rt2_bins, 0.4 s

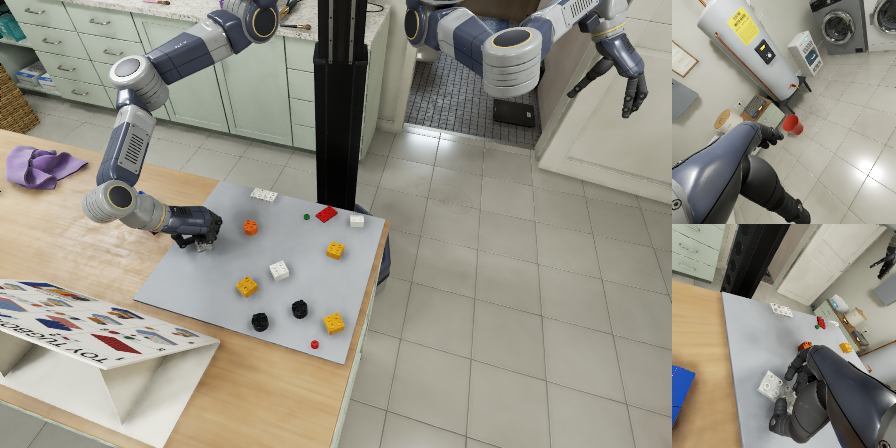R 488 -304 14, -2 3 -100, -53 85 3, 15, tips 17 26 106, 17 68 108, 7 43 74, -10 40 66, -21 39 59. L 242 589 261, 0 0 -100, -62 -78 -1, 96, tips 15 12 123, 21 -106 124, 4 -106 125, -13 -107 122, -28 -104 102. Base. Camera 1008 10 702, -65 0 -76, -3 100 2

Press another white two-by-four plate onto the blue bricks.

0 128 128 126 128 128 128 228 128 132 128 128 124 128 128 128 128 128 128 128 128 128 128 128 128 128 128 128 128 0 128 128 128 128 128 128 128 128 128 128 128 128 128 128 128 128 128 128
